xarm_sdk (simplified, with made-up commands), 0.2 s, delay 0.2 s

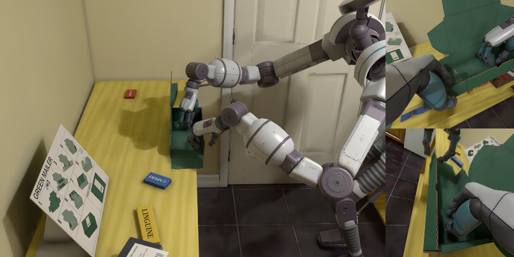R 847 -67 824, 6 -3 -100, 43 90 0, 19, tips 21 38 153, 29 76 154, 6 78 154. L 779 156 863, 0 -35 -94, -100 8 -3, 36, tips 21 -29 153, 30 -86 155, 6 -86 154. Base. Camera 835 1729 1902, 0 -85 -52, -100 1 -1
right.set_servo_cartesian([846.5, -67.4, 823.6, -179.9, 4.1, 154.6])
right.set_gripper_position(134)
right.move_thumb(21.2, 37.8, 153.1)
right.move_index(29.3, 75.9, 154.0)
right.move_middle(5.8, 78.1, 154.4)
left.set_servo_cartesian([779.3, 155.7, 863.5, -178.2, -20.2, -95.4])
left.set_gripper_position(260)
left.move_thumb(21.1, -29.5, 153.1)
left.move_index(30.0, -86.2, 154.5)
left.move_middle(5.8, -86.5, 154.2)
base.move(0.0, 0.0, 0.0)

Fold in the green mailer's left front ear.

right.set_servo_cartesian([846.0, -68.9, 812.6, -179.4, 3.9, 154.5])
right.set_gripper_position(145)
right.move_thumb(21.3, 38.2, 153.5)
right.move_index(30.3, 80.0, 155.0)
right.move_middle(5.8, 77.5, 154.4)
left.set_servo_cartesian([798.4, 149.3, 838.1, -178.4, -20.1, -95.4])
left.set_gripper_position(261)
left.move_thumb(21.2, -29.4, 153.1)
left.move_index(30.0, -86.7, 154.5)
left.move_middle(5.8, -86.9, 154.2)
